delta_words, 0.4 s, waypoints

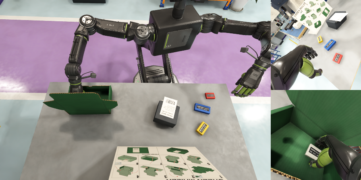R -299 839 349, 0 100 -2, 2 -2 -100, 63, tips 15 8 125, 21 86 126, 4 86 125, -13 86 122, -27 88 109. L 559 705 387, 0 100 0, 53 0 85, 51, tips 15 -14 124, 21 -80 125, 4 -80 125, -13 -80 121, -28 -83 109. Base. Camera 1657, 1 89 46, 100 -2 0

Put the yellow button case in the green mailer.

R up 93 away 2 tipaway 0 open 2t500499500i500499500m500501500r500500500l500500500 L left 1 tipaway 0 open 1t500500500i500500500m500500500r500500500l500500500 B500500500
